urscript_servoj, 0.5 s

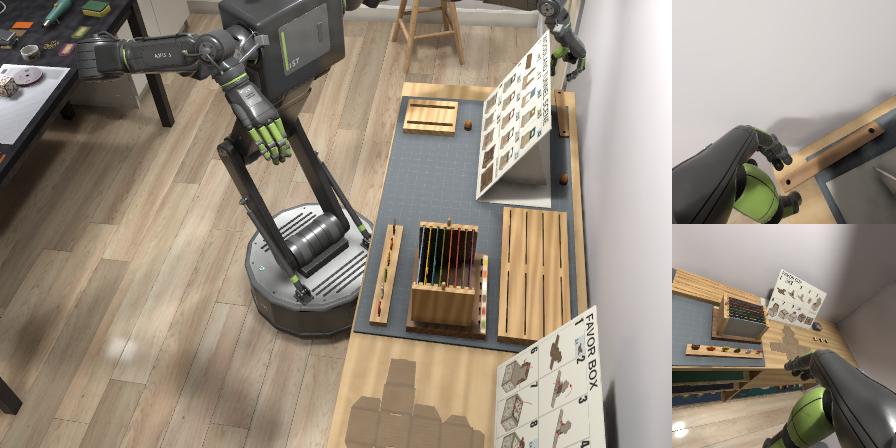R joints 15 114 13 122 104 -70 37, 374 -342 383, 0 0 -100, 100 0 0, 96, tips 15 -12 123, 21 106 124, 4 106 125, -13 107 122, -28 104 102. L joints 57 66 -48 58 66 -69 28, 510 605 112, -13 -20 -97, -76 -61 23, 34, tips 15 -23 124, 23 -71 125, 7 -72 126, -10 -40 66, -21 -39 60. Torso joints 464. Base. Camera 1331 -944 1332, -53 42 -74, 68 73 -7
servoj([0.2689, 1.9873, 0.2226, 2.1293, 1.8178, -1.2189, 0.6394]) # right
rq_move(0) # right
set_thumb([0.015, -0.012, 0.123]) # right
set_index([0.021, 0.106, 0.124]) # right
set_middle([0.004, 0.106, 0.125]) # right
set_ring([-0.013, 0.107, 0.122]) # right
set_little([-0.028, 0.104, 0.102]) # right
servoj([0.9941, 1.1606, -0.8385, 1.0119, 1.1548, -1.2099, 0.4886]) # left
rq_move(166) # left
set_thumb([0.015, -0.023, 0.124]) # left
set_index([0.023, -0.071, 0.125]) # left
set_middle([0.007, -0.072, 0.126]) # left
set_ring([-0.010, -0.040, 0.066]) # left
set_little([-0.021, -0.039, 0.060]) # left
set_torso([0.464])
set_base([0.000, 0.000, 0.0000])

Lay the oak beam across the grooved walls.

servoj([0.2711, 1.9868, 0.2219, 2.1301, 1.8178, -1.2203, 0.6395]) # right
servoj([0.8192, 1.1666, -0.8662, 1.0567, 1.0351, -0.9408, 0.5984]) # left
rq_move(165) # left
set_thumb([0.015, -0.022, 0.124]) # left
set_index([0.023, -0.070, 0.125]) # left
set_middle([0.006, -0.071, 0.126]) # left
set_little([-0.021, -0.039, 0.059]) # left
